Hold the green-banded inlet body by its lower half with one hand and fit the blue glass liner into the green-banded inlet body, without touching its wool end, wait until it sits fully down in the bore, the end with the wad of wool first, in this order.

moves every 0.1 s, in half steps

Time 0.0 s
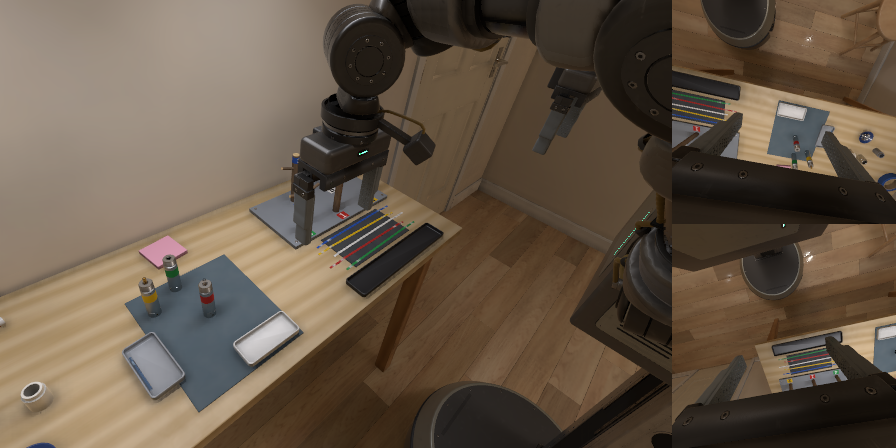C539 R605562399500600500430500429110e663487434 L509576346500600500430500429110e549500296

hold
hold
L498498498502502500500
L492498494502506502500
L486496490504510504500
L480496486506514506500
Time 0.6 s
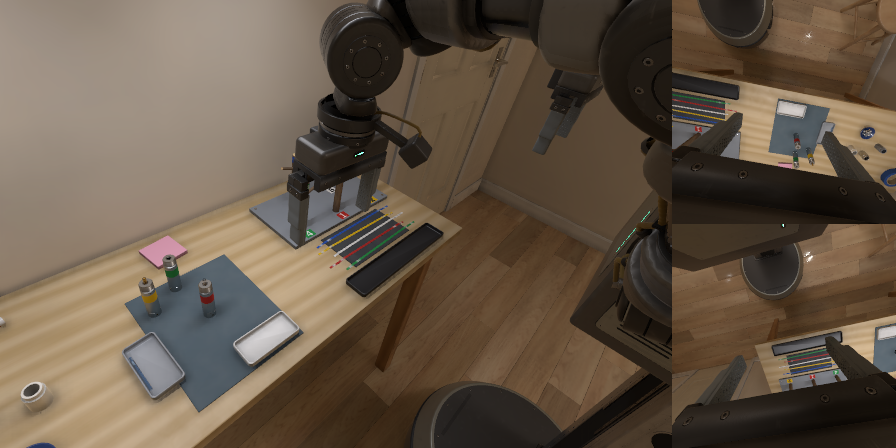C539 R605562399500600500430500429110e663487434 L507576345499600502427500431110e549500295

L474494484510518506500
L470494478510522508500e496518462
L464494474510526512500
L460496471512530514500
L454496467512532516500
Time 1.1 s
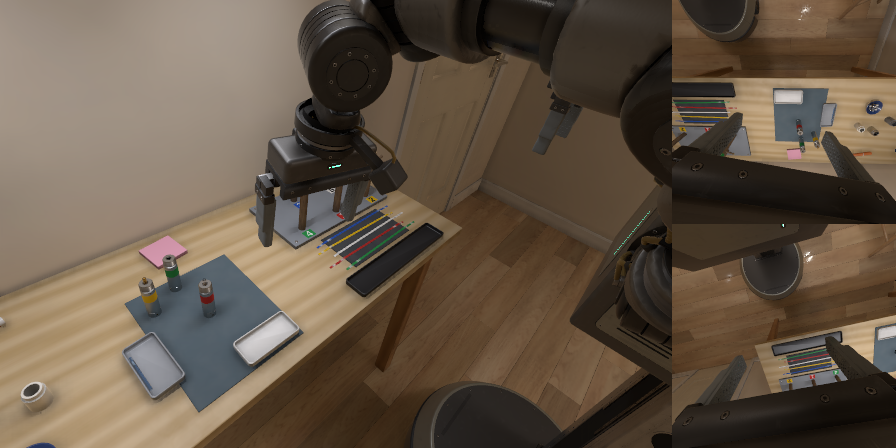C539 R604562399500600500430500429110e663487434 L498574339492599512414499449110e549504286

L452496463512536518500e497532444
L447498457510538522500e495538442
L445502453510542524500e495544438
L443508451508544526500e497546440
L441512449506546528500e495552440
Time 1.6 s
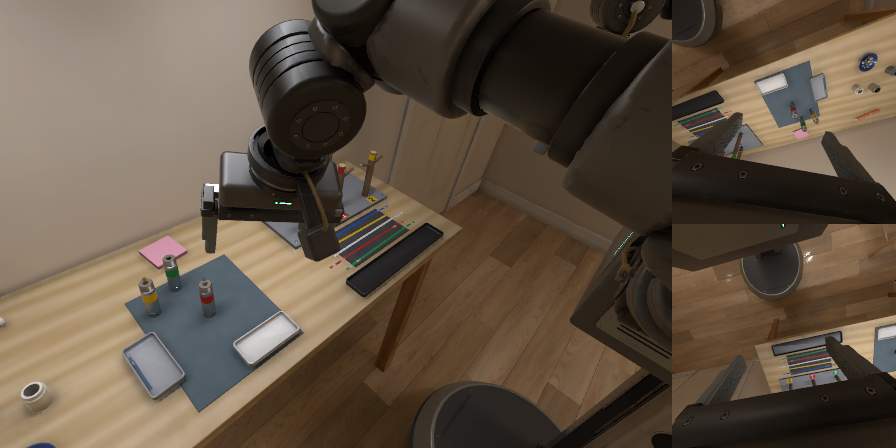C539 R604562399500600500430500429110e663487434 L485575328480595526403485480110e548513272

L441516449504546530500e495558442
L441522449502548534500e495564444
L441530449498548536500e493570446
L441536451496548536500e491574450
L443542455492548538500e489578456
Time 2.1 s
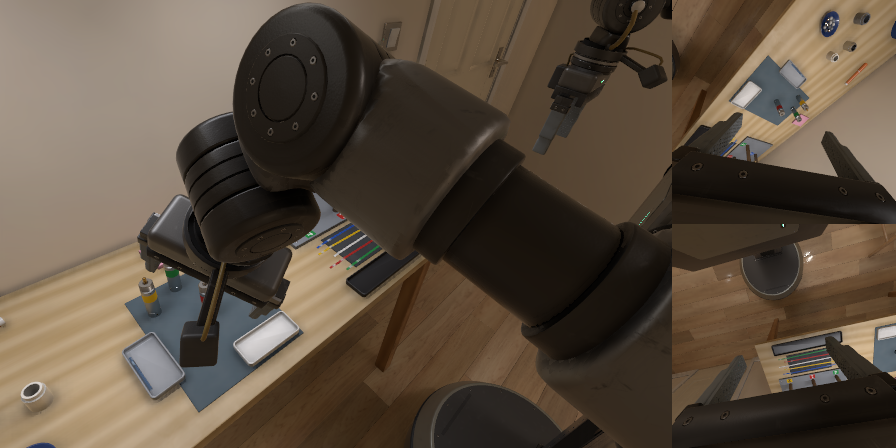C539 R605562399500600500430500429110e663487434 L471582316468587537410459518110e546528259

L443550459490550538500e488580464
L446556465487550540500e486586470
L450560473484550538500e486584476
L452566483480550538500e482588484
L454568491478548538500e480588492
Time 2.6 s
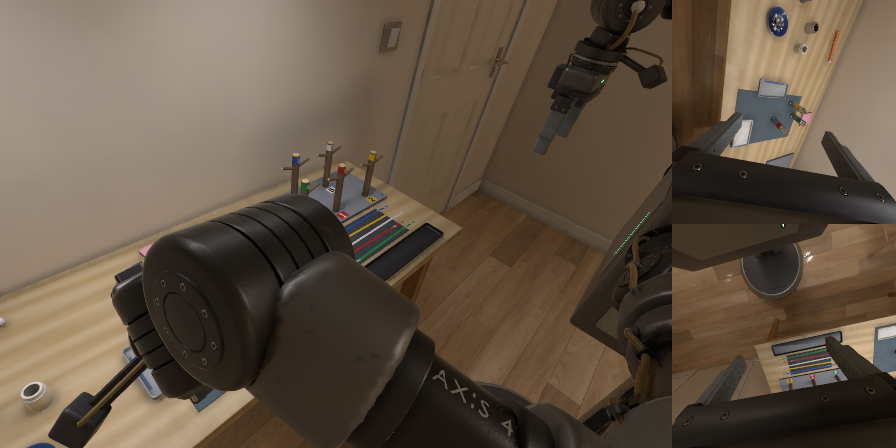C539 R604562399500600500430500429110e663487434 L459596309458580543443440556110e543548252

L456572499476548538500e478590500
L458572509476548538500e478586506
L462570516474548536500e476578514
L466568526472548534500e476574520
L468566532472546532500
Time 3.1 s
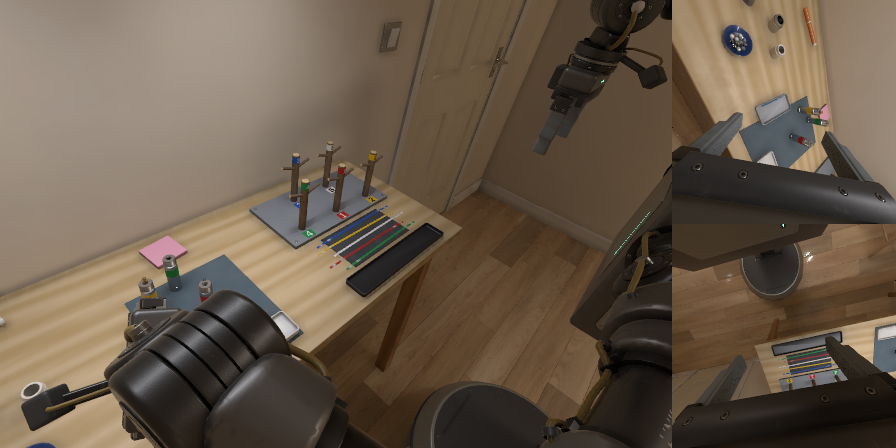C539 R604562399500600500430500429110e663487434 L450612311453576545484443580110e537569254

L471564540472546532500
L475560546472544530500
L479554550472544530500
L481548550472540528500
L483544552474538526500
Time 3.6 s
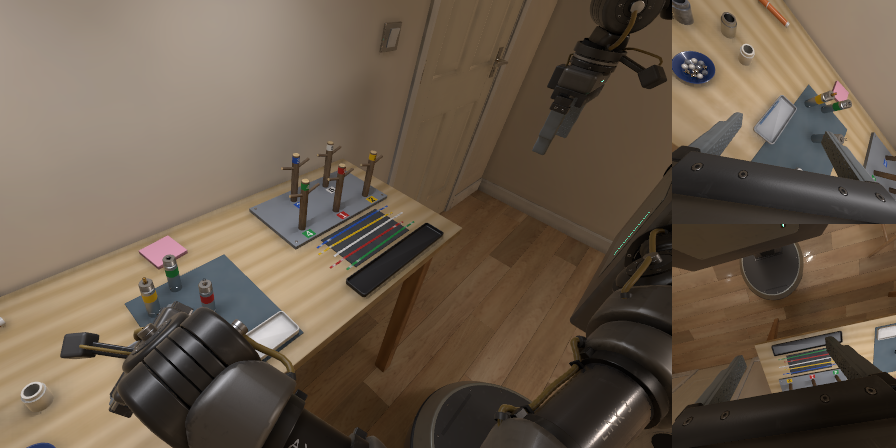C539 R604562399500600500430500429110e663487434 L444627323451574546532467589110e532583263

L485538552476536524500
L489534552478534522500
L491528548480532520500e484532536
L493522544482528518500e486528534
L497520540484524514500e488524532
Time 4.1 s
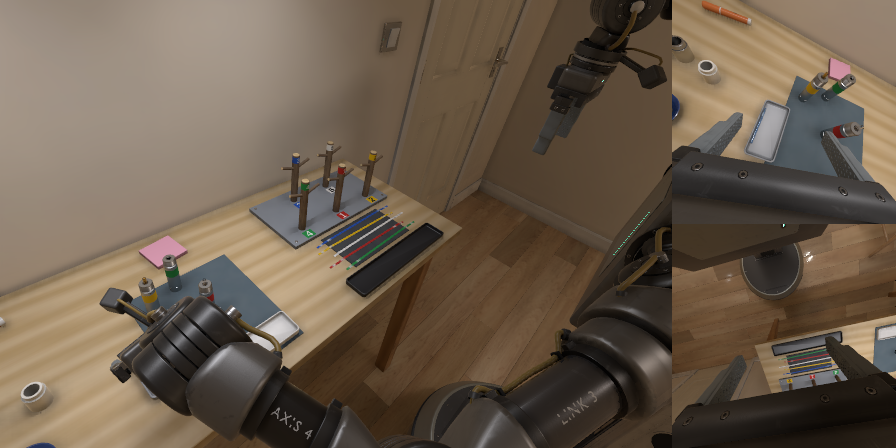C539 R604562399500600500430500429110e663487434 L441634335451574546559489580110e528590272

L496514534486520514500
L496512530488516510500
L498508522490512508500
L498504514494508506500
L500502508
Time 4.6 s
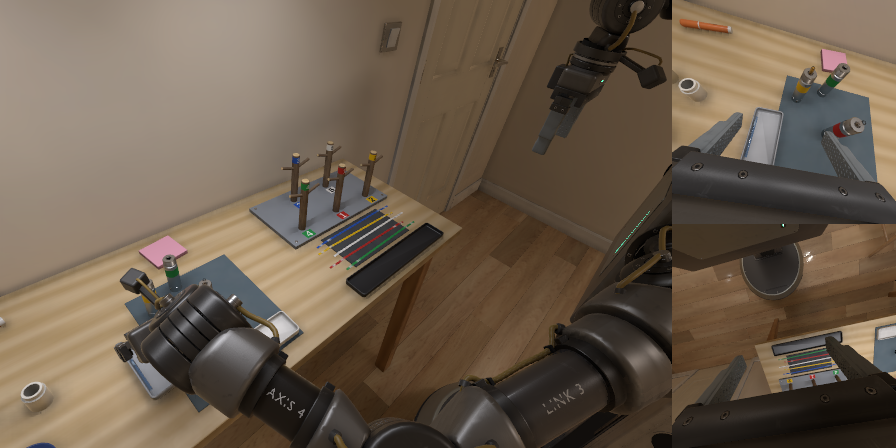C539 R604562399500600500430500429110e663487434 L440637340451574546568500574110e526593276

hold
hold
hold
R502500500500518500460 L500506500500500500460
R502500500500538500460 L500514500500500500460
R500500500500562500460 L500528500500500500460
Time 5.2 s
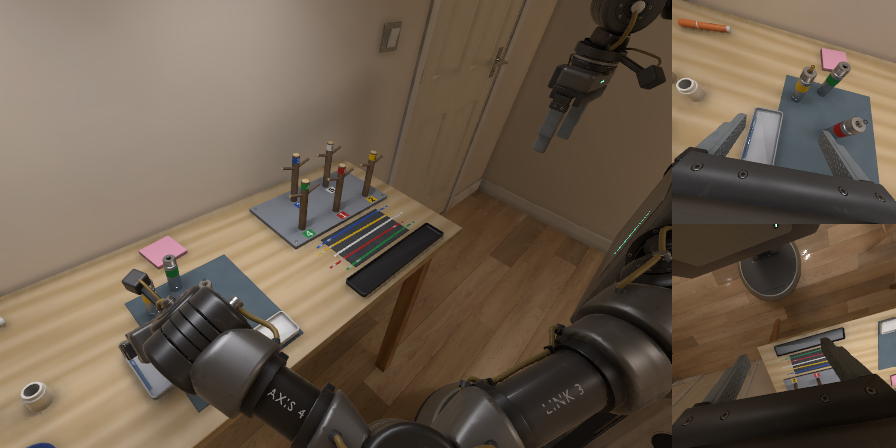C539 R605562399500600500425500433098e662487435 L441638341451574546568500573101e526593276

R500500502500574500460 L500536500500500500460
R500500502500580500460 L502534500500500500460
R500500500500582500464 L500522500500500500460
R500500500500584500500 L500510500500500500468
R502500500500584500500
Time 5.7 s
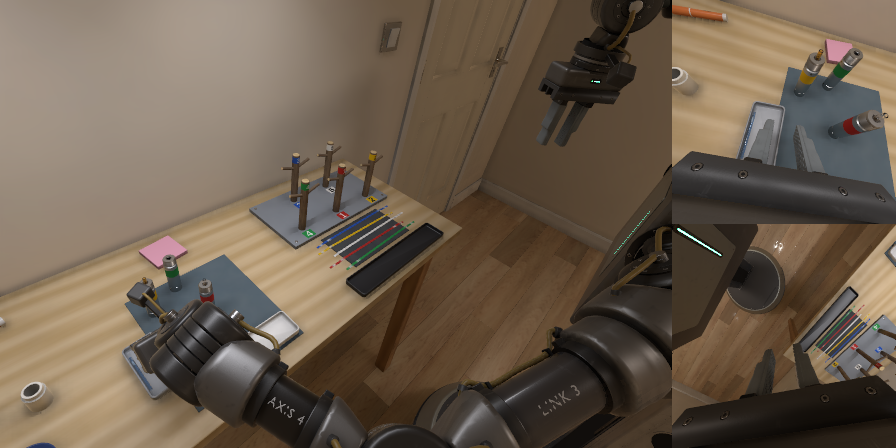C539 R604562399500600500400500497026e659489437 L440645341451574546568500573021e527596277

R502500500500584500500 L502502500
R500498500500580500500
R500500500500570500500e502500496
R500500500500556500500
R502500500500534500500
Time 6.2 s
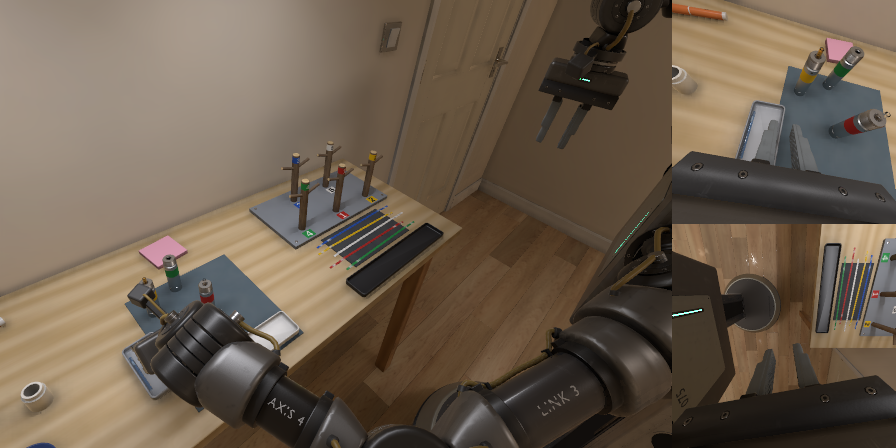C539 R604562399500600500417500555026e658491438 L441645341451574546568500573018e527596276

hold
hold
hold
L500512500
L500524498
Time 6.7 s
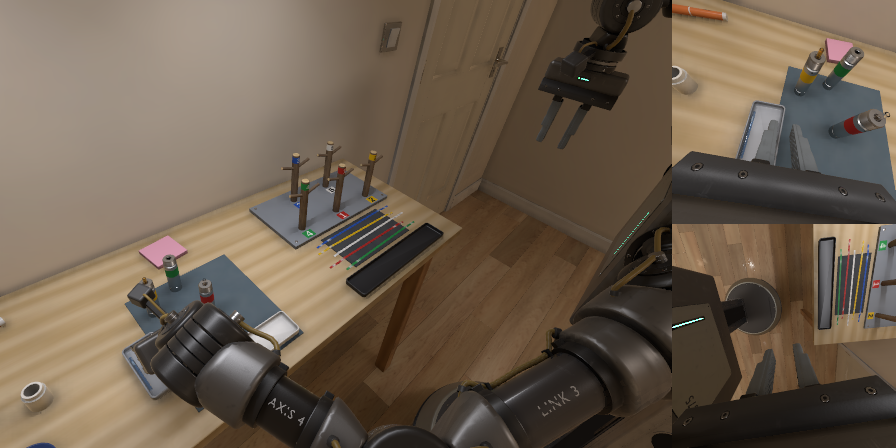C539 R605562399500600500420500560026e658491438 L441645341451574546568500573018e527596276

L502536498
L500540500
L500534500
L500524500
L502510500
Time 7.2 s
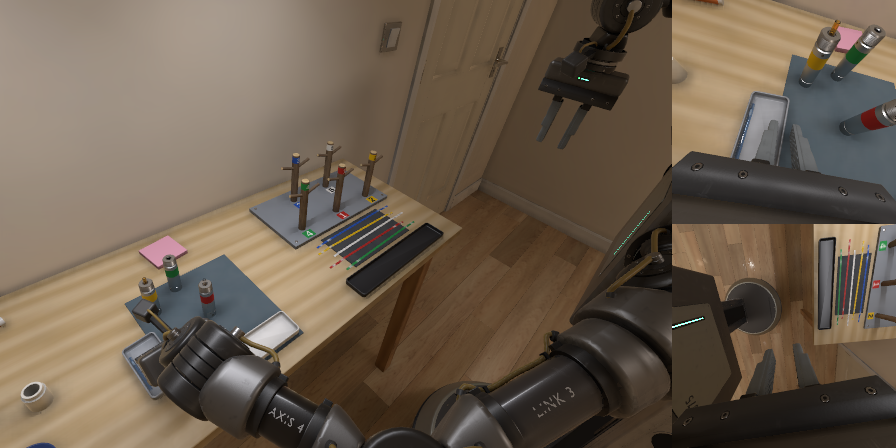C539 R604562399500600500420500560026e658491438 L440653341451574546568500573018e528600277

hold
hold
L500500500500500500494
L500500500
hold
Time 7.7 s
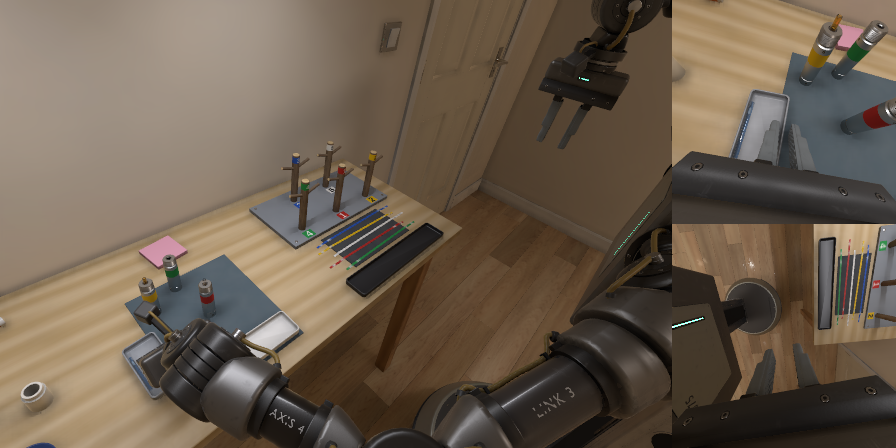C539 R605562399500600500420500560026e658491438 L441654341451574546568500573015e528600277

L500498500500500500496
hold
L500498500500500500497
L500500500
hold
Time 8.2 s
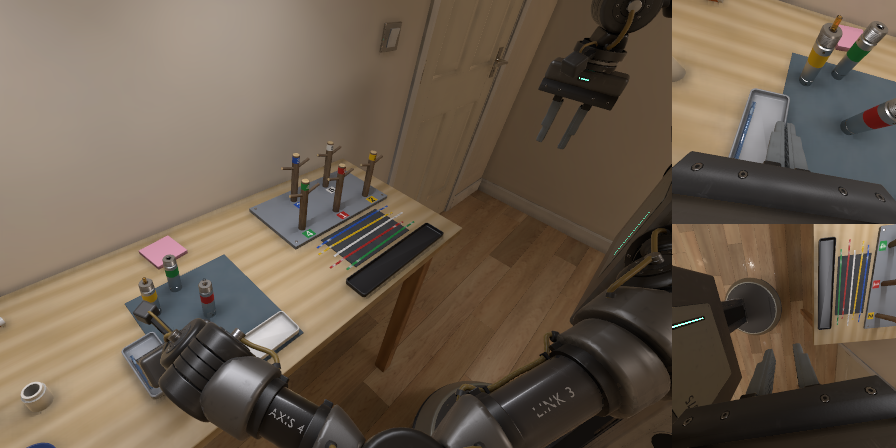C539 R605562399500600500420500560026e658491438 L441654341451574546568500573002e528600277

hold
L506498504
L510498510
L516498516
L518500520
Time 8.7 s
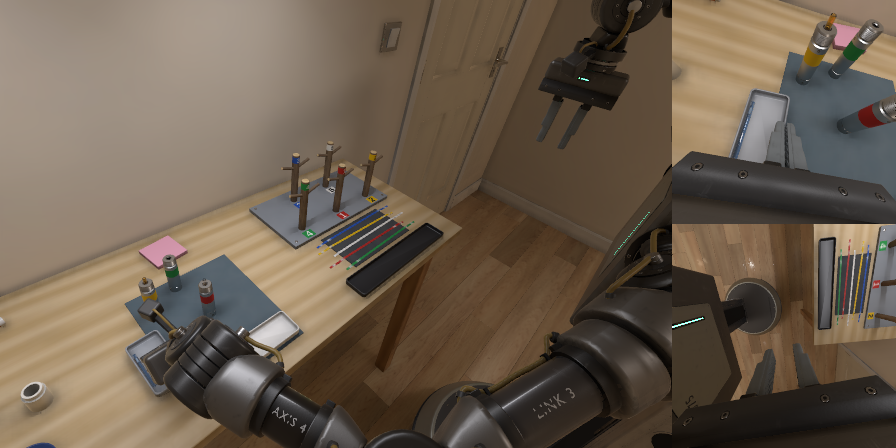C539 R605562399500600500420500560026e658491438 L442654342451574546568500573002e528600277

L518500520496500504500
L514500516492500508500
L510500510
L504500504
L500500500504500496500
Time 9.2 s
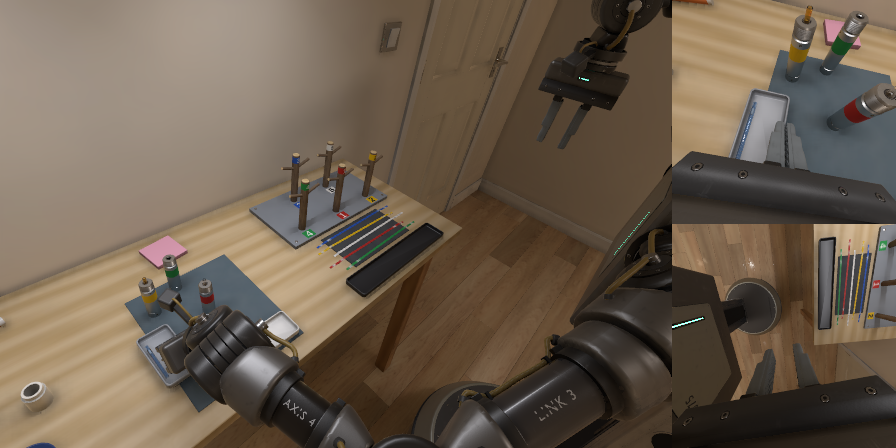C539 R605562399500600500420500560026e658491438 L445654345448574543568505573002e529601276

L500500500506500494500
L500500500506500494500
hold
hold
hold
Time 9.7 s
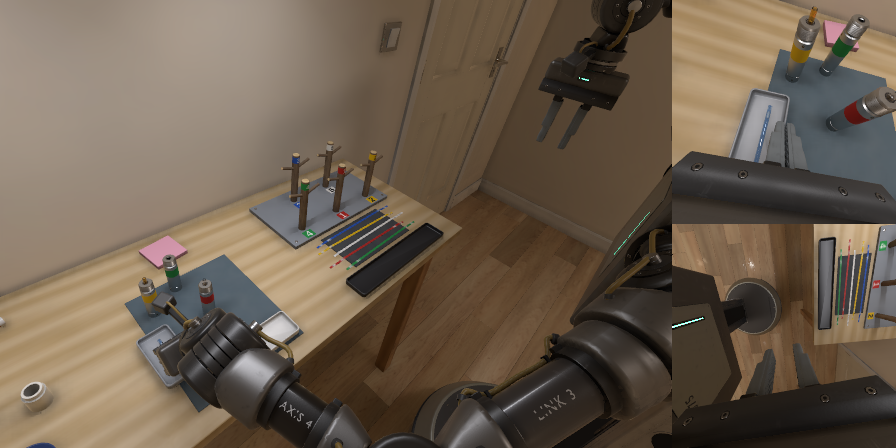C539 R605562399500600500420500560026e658491438 L445654345451574546568500573002e529601276

hold
hold
hold
L500500500500500500510
hold
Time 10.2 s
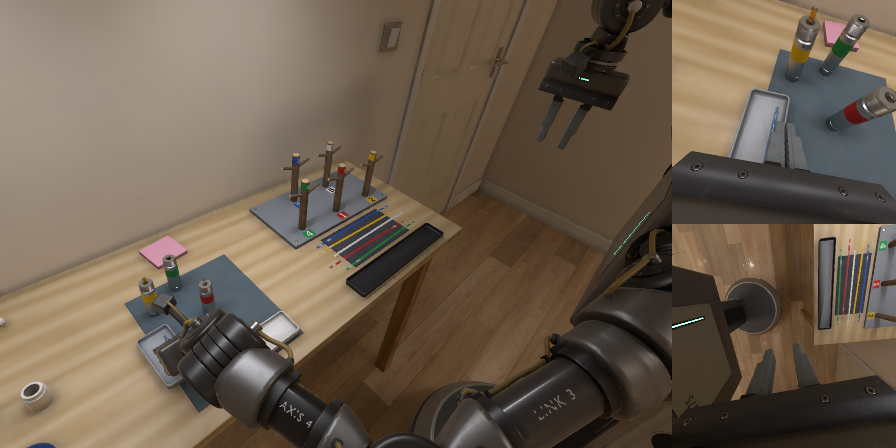C539 R605562399500600500420500560026e658491438 L445654345451574546568500573002e529601276

hold
hold
hold
hold
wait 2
L500496500
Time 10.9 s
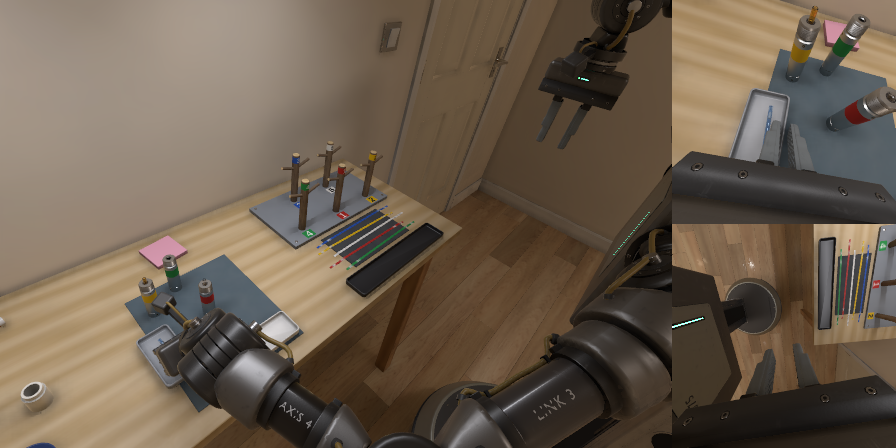C539 R605562399500600500420500560026e658491438 L445654345451574546568500573012e529601276

L500488500
L498474492500502500514
L492460480
L488456472500502500500
L486464470500502500500
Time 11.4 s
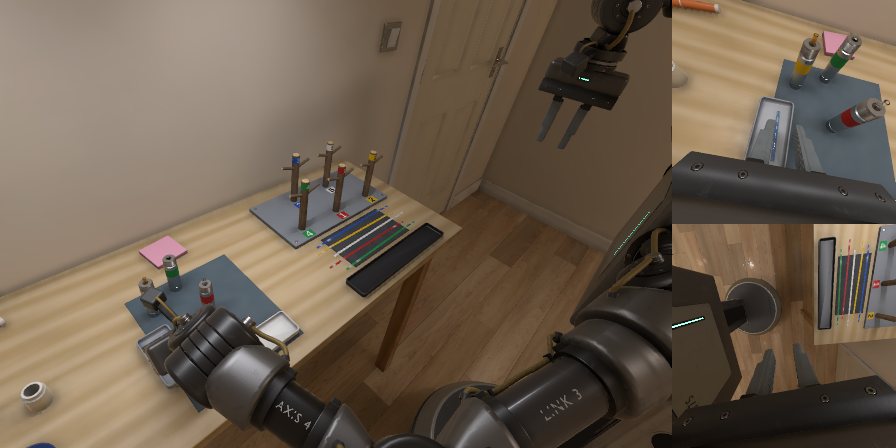C539 R605562399500600500420500560026e658491438 L443647341451574546569500572026e528597275

L490478476
L494488486500502500500
L498494494
hold
L500498500
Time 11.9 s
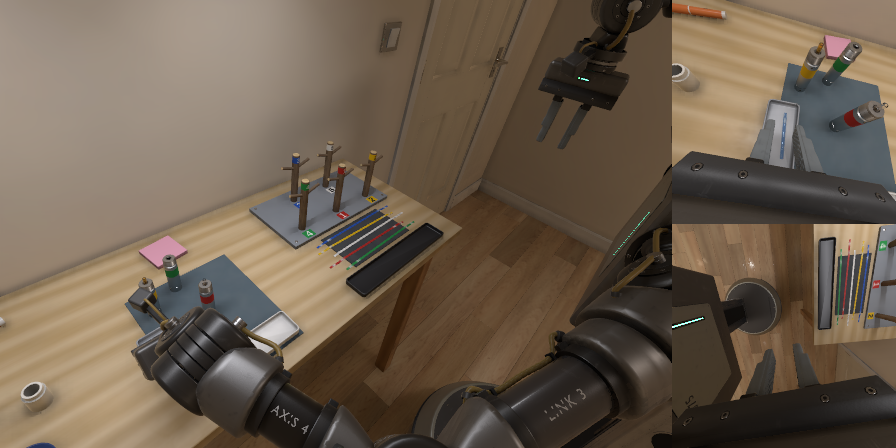C539 R605562399500600500420500560026e658491438 L442645339452574547570500572026e528595274

hold
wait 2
L502504500500498500494
L502508502500496500500
L504516502500494500500
L504522504502492500494
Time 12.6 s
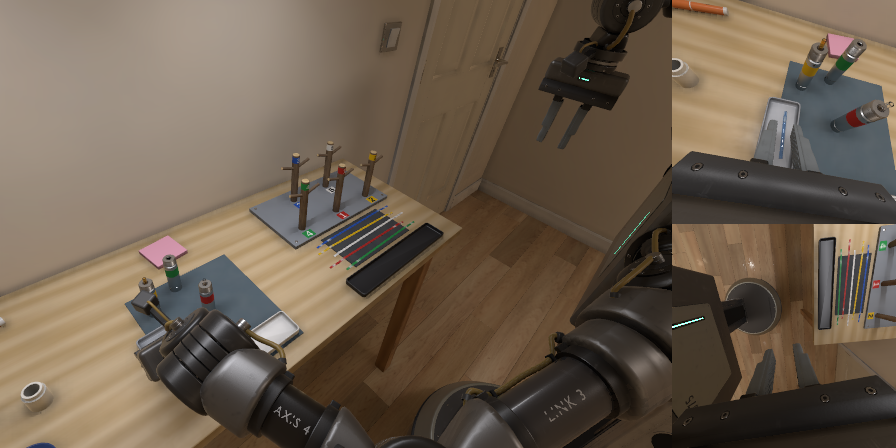C539 R605562399500600500420500560026e658491438 L442647339450574545568500574014e528596274

L504528504502490500500
L506530504500490500500
L504528502
L502526500e506520504
L500520500500498500500
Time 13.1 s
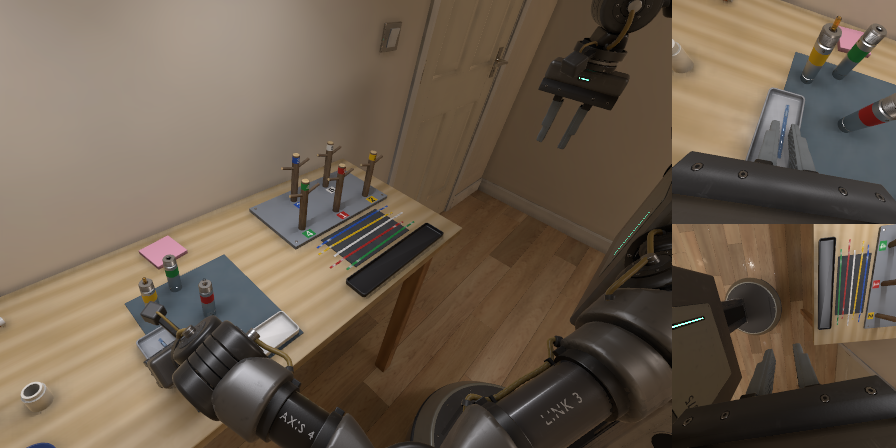C539 R605562399500600500420500560026e658491438 L443653340448574543564500577014e529599274

L502514500
L500506500
hold
hold
L500500502500500500495
hold
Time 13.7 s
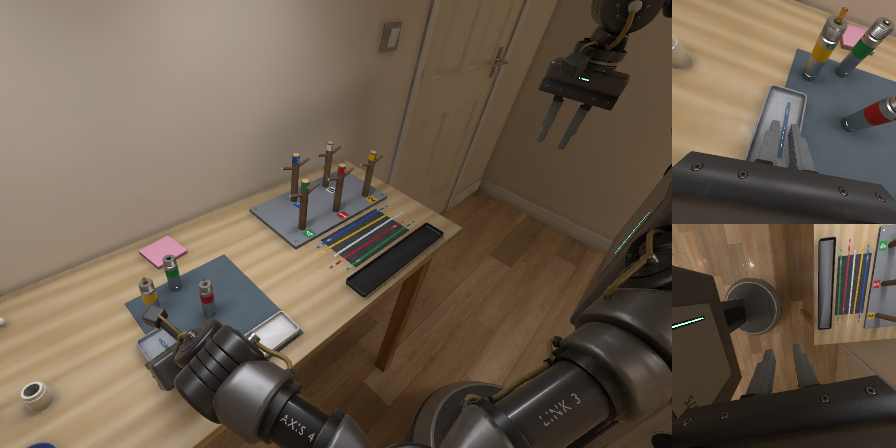C539 R605562399500600500420500560026e657491438 L443655340448574542563500578014e530601274

hold
L502500500500500500497
hold
hold
hold
L500500500500500500497
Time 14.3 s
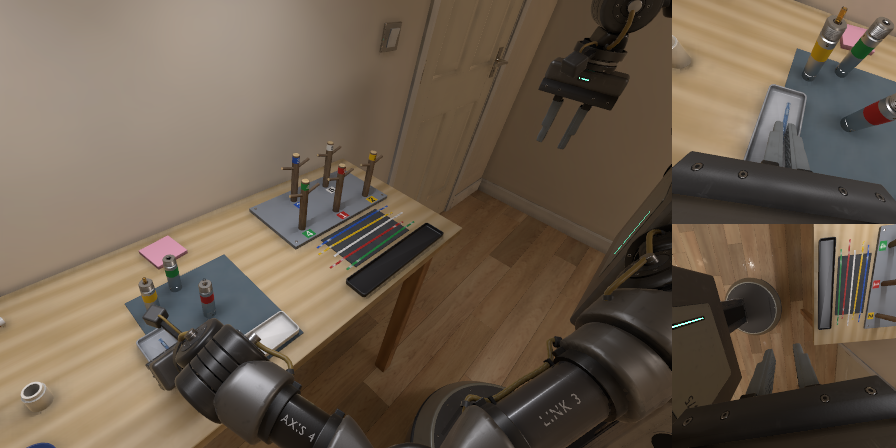C539 R605562399500600500420500560026e657491438 L443655340448574542563500578005e530601274

L500500500500500500504
hold
hold
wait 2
L500494500
L500486500
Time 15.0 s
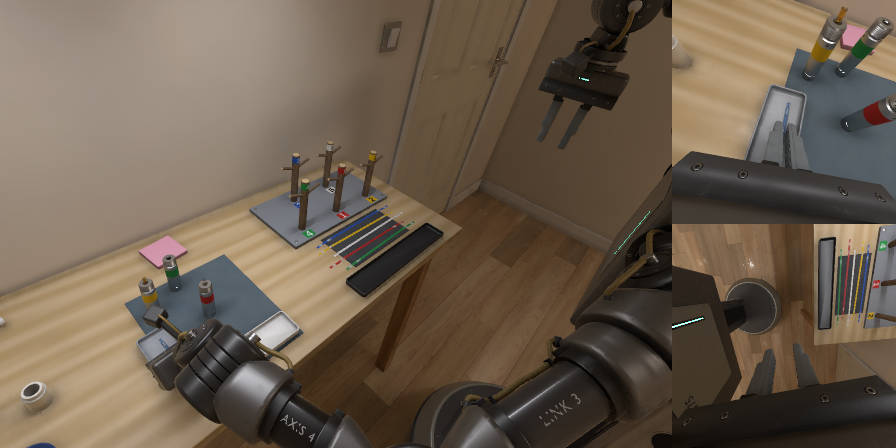C539 R605562399500600500420500560026e657491438 L443655340448574542563500578005e530601274

L500468500
L502450500
R498500500 L502426502
R494502500498502502500 L508412508504502498500
R480508500496506506500 L518414522512502496500
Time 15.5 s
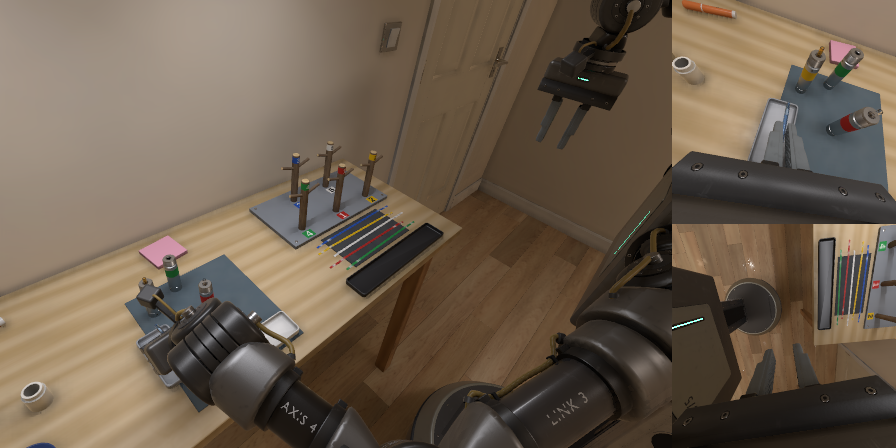C539 R604562399500600499420500560026e657491438 L444642340448574543563499578005e528595273

R462514500492510508500 L532426536520502492500
R442522501486516512500 L547444553528504490500
R428526501482520514500 L557456563534504486500
R422528501480524516500 L563464571538506486500
R422526501480526516500 L565462571540506485500
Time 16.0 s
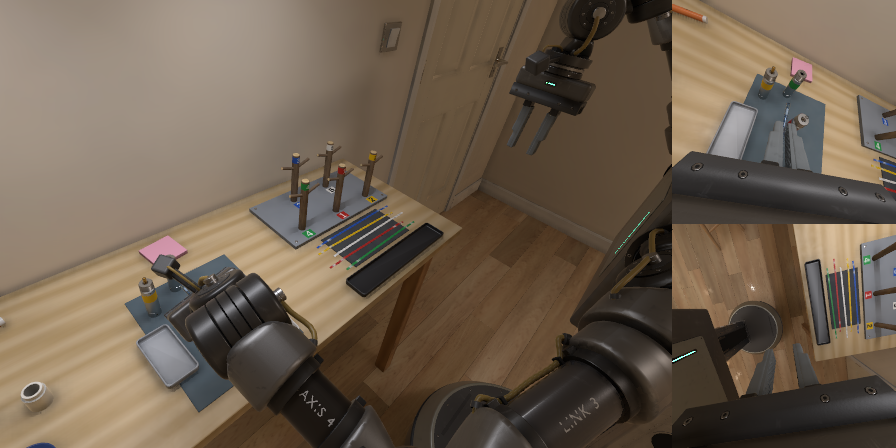C539 R590567399490599489429500570026e650498445 L455628352455566560564476573005e530593270

R422526501478526516500 L567462571540506485500
R422526501478526516500 L565462569540504485500e516530490
R422526503476528516500 L565462571540504485500e514538498
R422524505476530514500 L565462571540506485500e516546502
R424524507476530514500 L565462569540506485500
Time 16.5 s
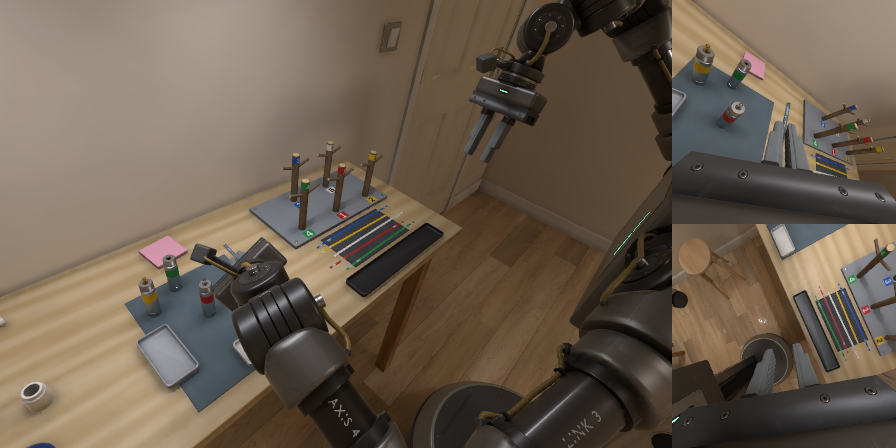C539 R572573400474594476446507584026e642510453 L470619369465548580561447559005e533600268

R424524507474532514500 L565462567540506483500
R428524509474532514500 L563460565538504486500
R428522511474532512500 L563460567538504486500
R430522513474532512500e482550526 L561460565538504486500
R432522515474532510500 L561462563538504486500
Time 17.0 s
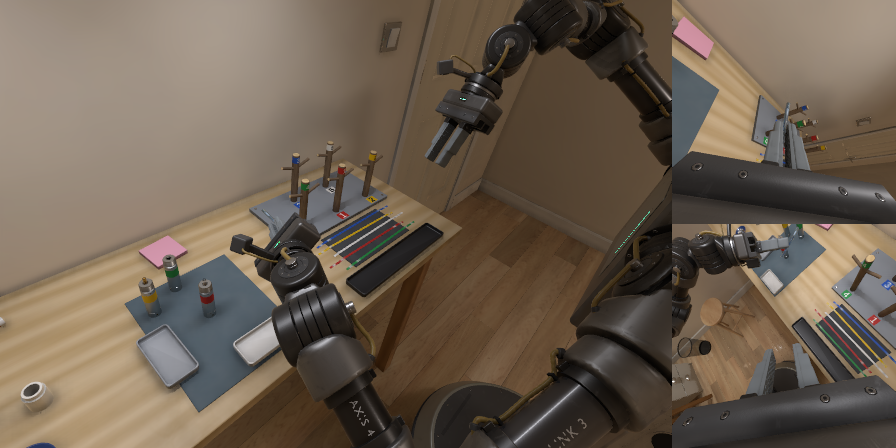C539 R554579402458584466468521592026e636523460 L485609385472524593555424536005e537614272

R434522517474532510500 L559462561538504488500
R438522517474530510500 L559462559536504488500
R440522521474532510500 L557462559536504488500
R442522523472532510500 L557462557536504488500
R444522525472532508500 L557464557536504488500
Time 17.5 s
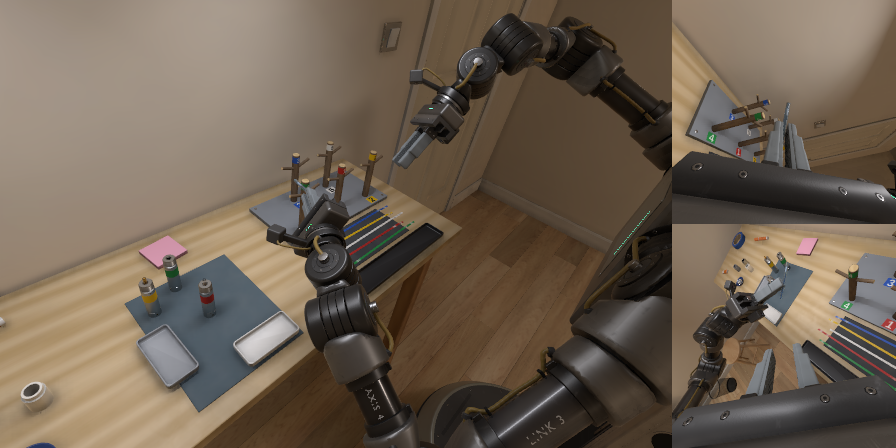C539 R539584406442572462490540591026e632536466 L499600399476498597546412510005e543630283

R446524525472530508500 L557464555536504488500
R450522527474530508500 L555466553534504488500
R456522527476528506500 L547468547530504490500
R468516520482520504500 L536476536522502492500
R480512512488514504500 L524484522514502494500
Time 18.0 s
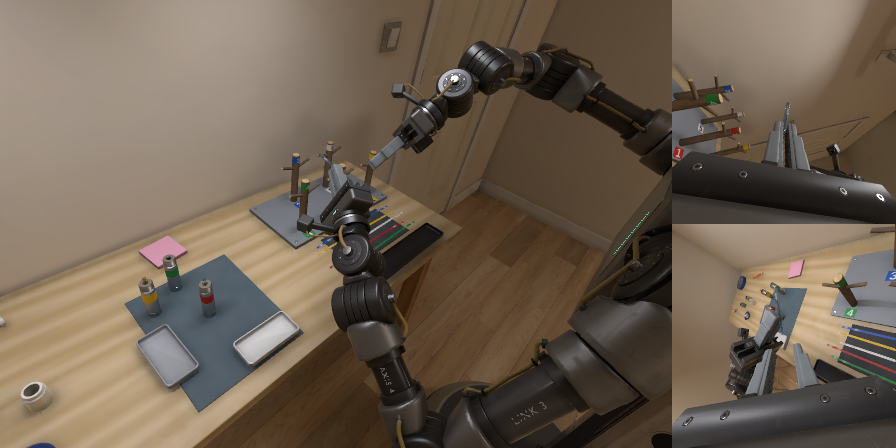C539 R529589412431562463507557582026e630549469 L510593411478477595538409487005e551643299

R490506506 L512492510508500496500
R496502502498504502500 L506496504
L502498502502500500500
R500500500
L500500500
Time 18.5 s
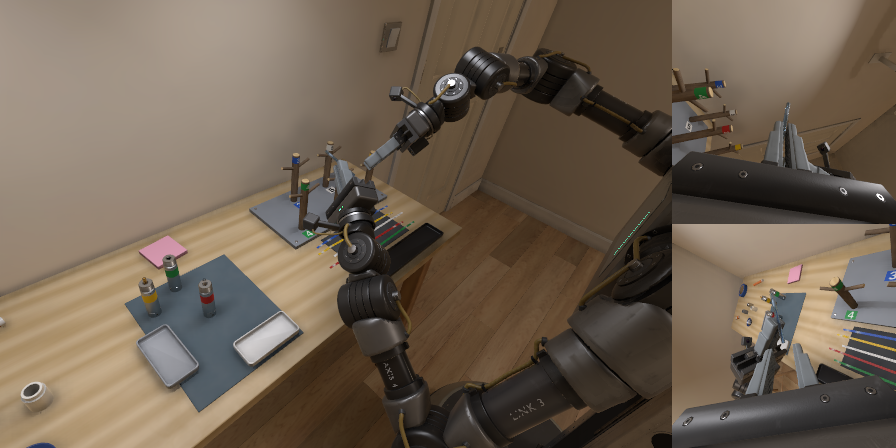C539 R526591413428559464510560579026e630551470 L512592413478472594536409482005e552645302

hold
hold
R496504496500500500494
R490508492
R482516488
R476522486502498500496
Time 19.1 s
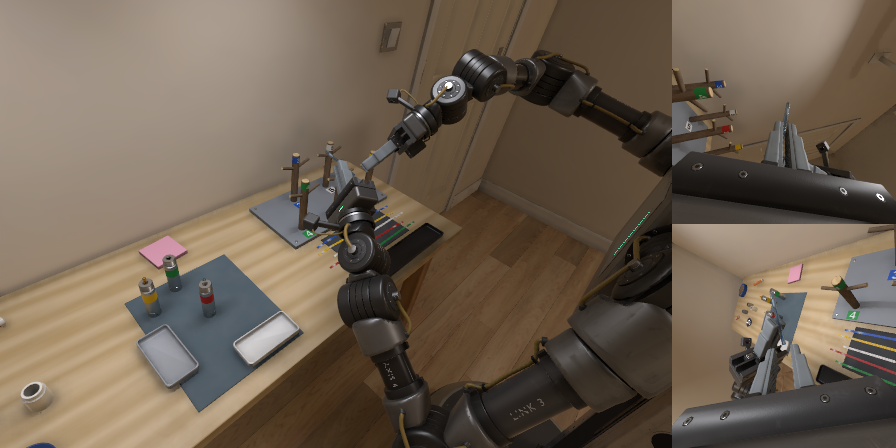C539 R525592412428559464510560579020e628552468 L512592413478472594536409482005e552645302

R476522486
R480518488500500502500
R486512492
R492508496
R496502498
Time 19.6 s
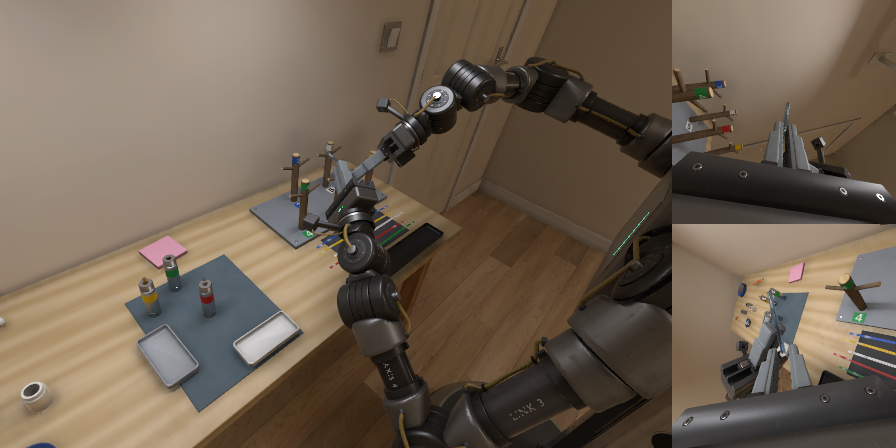C539 R520596409428559464509560580016e625555465 L512592413478472594536409482005e552645302

hold
hold
R500500500500500500494
hold
hold
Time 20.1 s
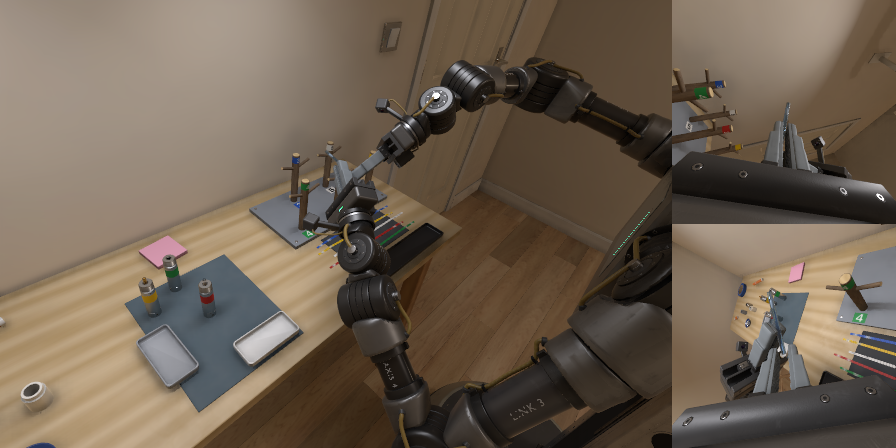C539 R520596409428559464509560580014e624555465 L512592413478472594536409482005e552645302

hold
R502500500500500500497
hold
R502500500500500500497
hold
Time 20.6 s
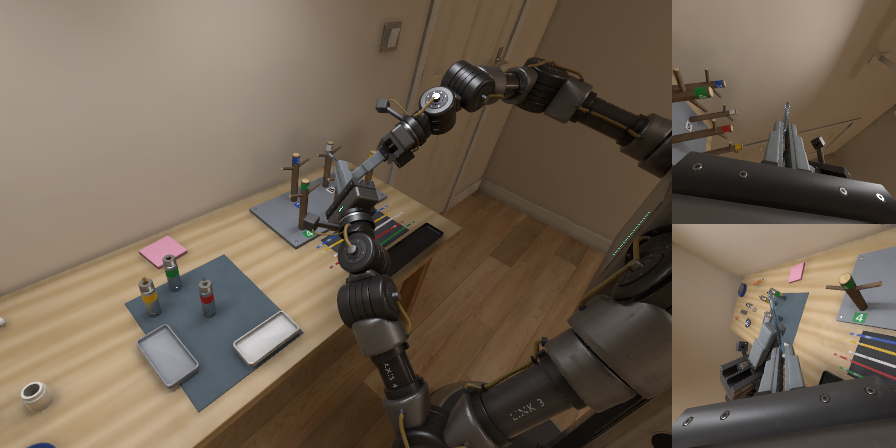C539 R520596409428559464509560580005e625555465 L512592413478472594536409482005e552645301

hold
R500500500500500500504
hold
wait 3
L500500500500500500510
hold
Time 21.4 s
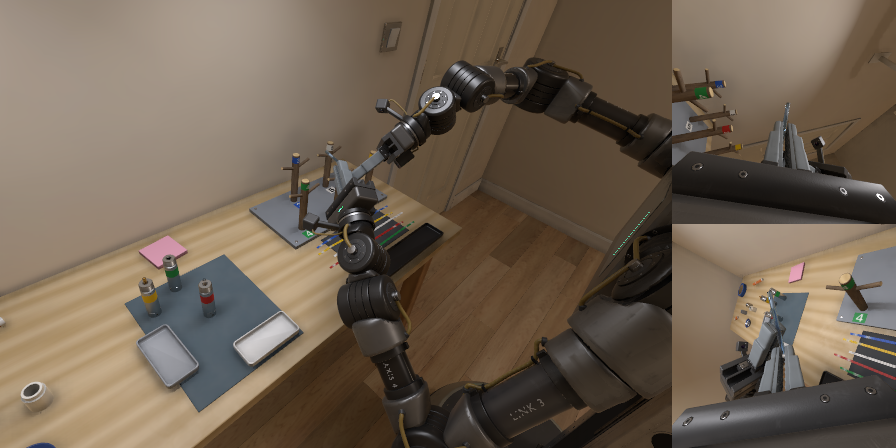C539 R520596409428559464509560580005e625555465 L512592413478472594536409482006e552645301

hold
hold
L502500496500500500515
L504502490
L508506476e514506480
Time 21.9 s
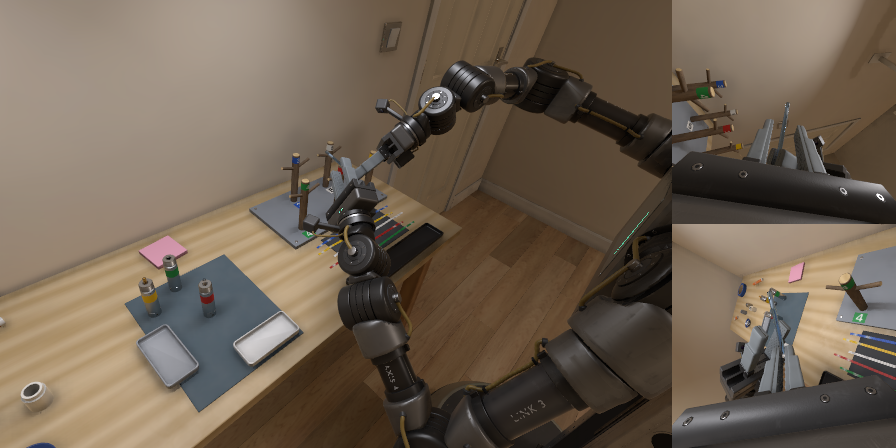C539 R520596409428559464509560580005e625555465 L512592412478473594536409482030e553645301

L510510462
R502498500496500498500 L507516456496498500528
R502498500492504494500 L497520458492494500500
R500500502484506488500 L482526468486488500500
R498500504476510484500 L466532478480482498500
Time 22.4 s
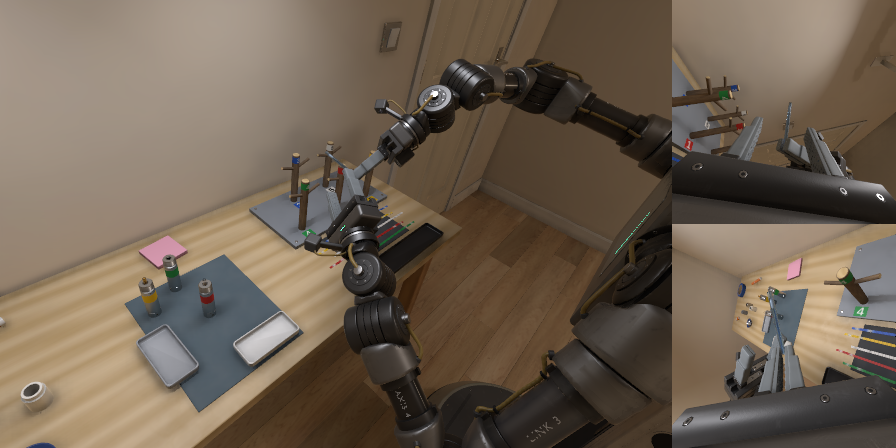C539 R520596409430560461514565575005e624556465 L511597402473479594537408490058e556645291

R498498504470512482500 L454536489474478498500
R500498504468514480500 L450536493470476498500
R500496504466514480500 L448536495468476498500
R500498504466514478500 L450536493468476496500
R500498504466514480500 L448536491470474496500
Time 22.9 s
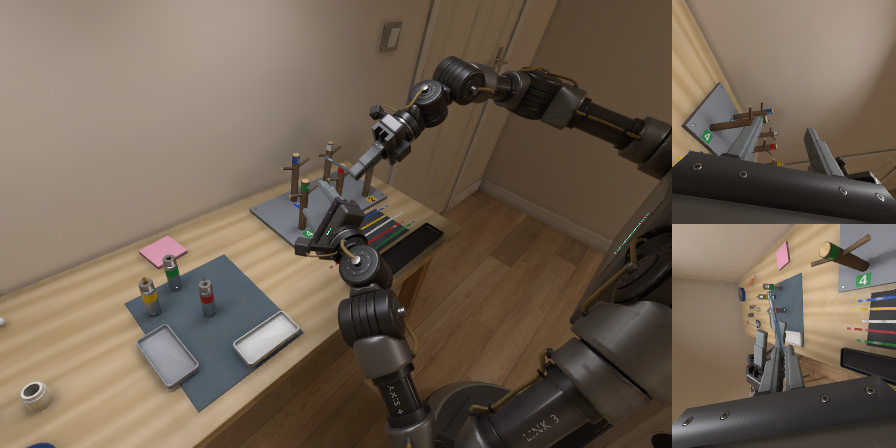C539 R520596410434559454531578555005e624560465 L501605401457500590535408516058e550640289

R500496502466514480500 L448536489470474498500
R500498504468512480500 L450536491470474498500
R500496504468512478500 L448534491470474498500
R500496504466514478500 L450536489468474498500
R500496504466514478500 L448536487468476498500
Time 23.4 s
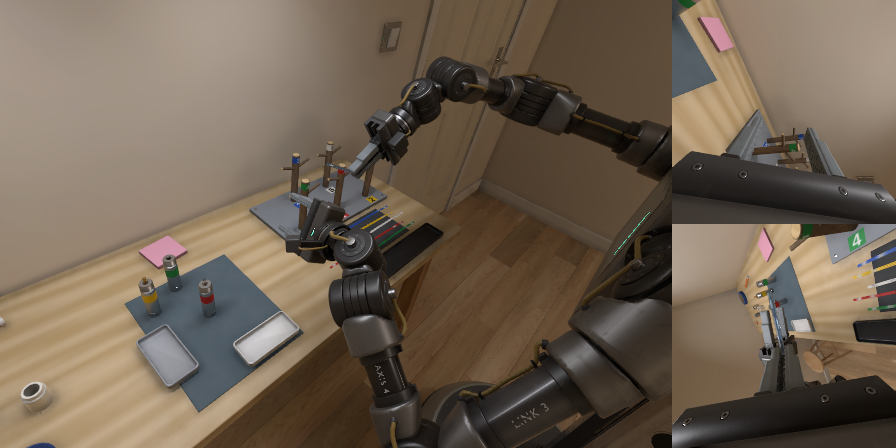C539 R520595411439555444552582524005e623564464 L487614398437524574526417549058e544635292

R498496504466514480500 L450534487470476496500
R498496504466514480500 L450534489470474496500
R498496504466514480500 L452534489470474498500
R500494504466512480500 L450534487468474498500
R500496504466512478500 L450532487470474498500
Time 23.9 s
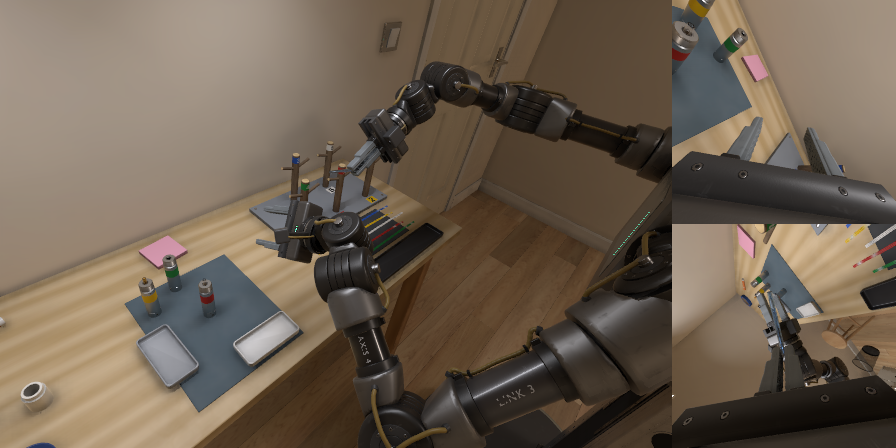C539 R519594412441549436565576498005e622570464 L476622395426539554513430570058e538631300

R498496504468514478500 L452532487470476498500
R498496504468514478500 L452534485470476496500
R498496504466514480500 L452532485470474496500
R498494504466514480500 L454530485470474498500
R498494506466514480500 L454530487468474498500
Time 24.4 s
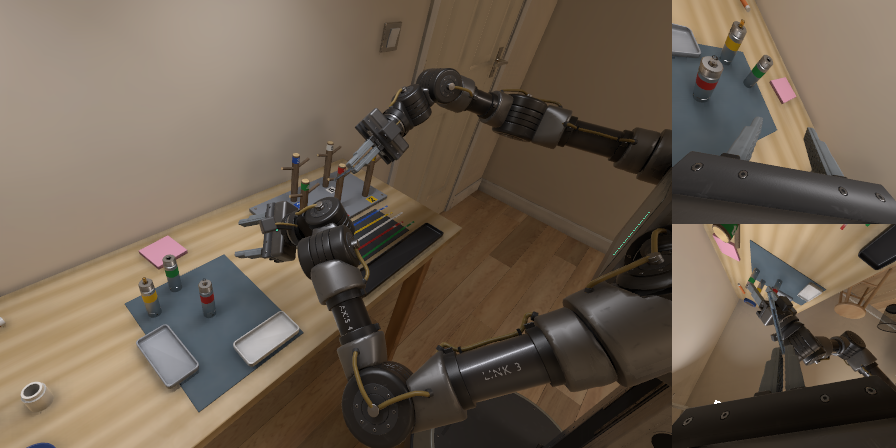C539 R519593413441541431575559470005e622575463 L464630392418551526496449586058e532626310

R498494506466512480500 L454530485470476498500
R498496504466512480500 L454530485470476498500
R498496504466514480500 L456530483470476498500
R498494506466514478500 L456528485470474498500
R498494508466514478500 L456528487470474496500
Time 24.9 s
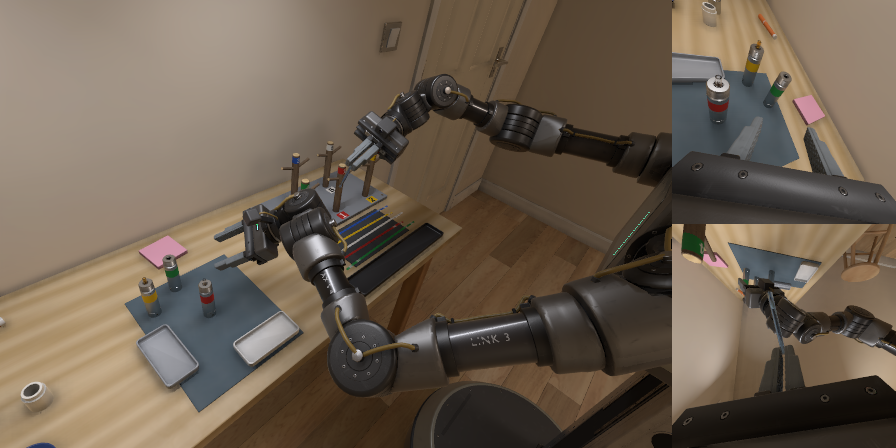C539 R518592414438530427579531446005e623582463 L452638387417555492475475593058e526616320

R498494508468514480500 L456528487470474498500
R496496506468514480500 L458528485470476498500
R496496506468512482500 L460524485472478498500
R498496504474510484500 L468518488476482498500
R500498502482508488500 L478512492484486498500
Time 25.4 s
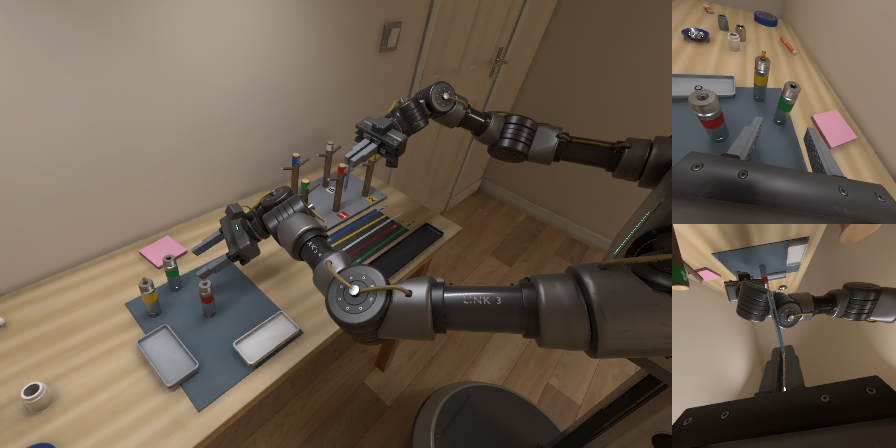C539 R517591416435522427575506435005e624588463 L443644384421552466458496591058e524607336

R500496502490504494500 L488508496490492498500
R500498500494502498500
L498502500
L500502500500500500500
hold
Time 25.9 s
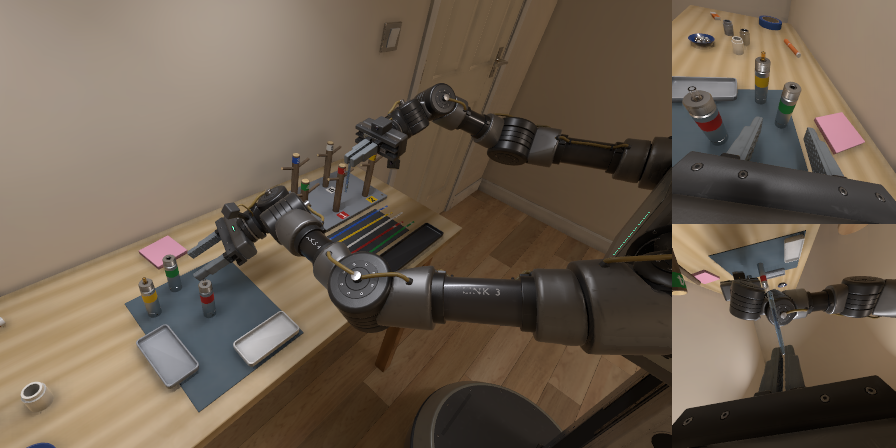C539 R517591416434520427574500433005e624590463 L441645384423551461455500589058e524605341

hold
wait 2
L494504496500500500486
L488508494
L478514488
L470520484
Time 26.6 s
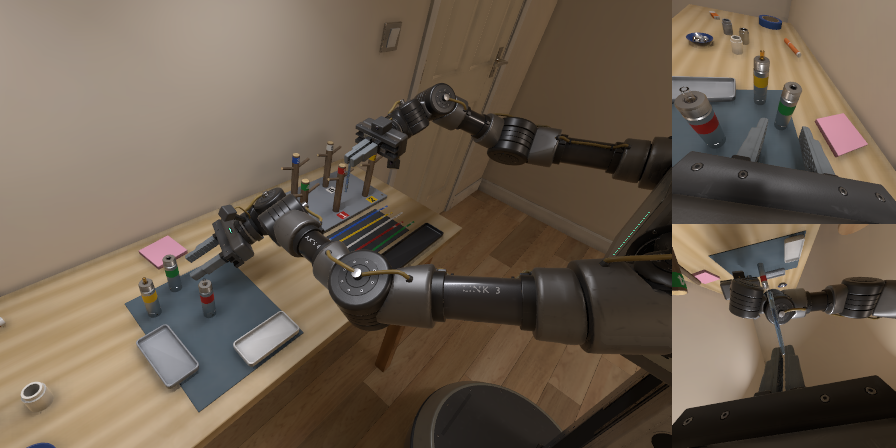C539 R517591416434520427574500433005e624590463 L439646383423551461455500589044e524605342

L462526480
L462526480500500500494
L466522484
L472516486
L480512490
